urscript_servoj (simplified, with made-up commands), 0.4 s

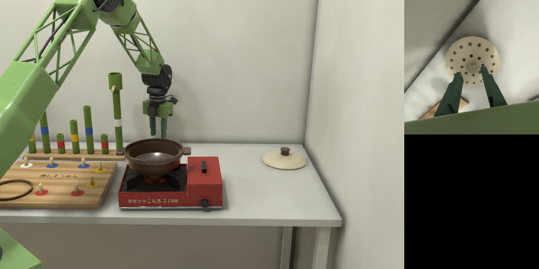R joints -19 47 91 1 41 6, 894 281 61, 0 1 -100, 20 -98 -1, 39. Torso joints 562. Base. Camera -173 -912 668, 69 63 -35, 67 -74 1
servoj([-0.3229, 0.8259, 1.5875, 0.0128, 0.7235, 0.1079])
rq_move(161)
set_torso([0.562])
set_base([0.000, 0.000, 0.0000])

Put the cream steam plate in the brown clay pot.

servoj([-0.3245, 0.8566, 1.5959, -0.0020, 0.6902, 0.1292])
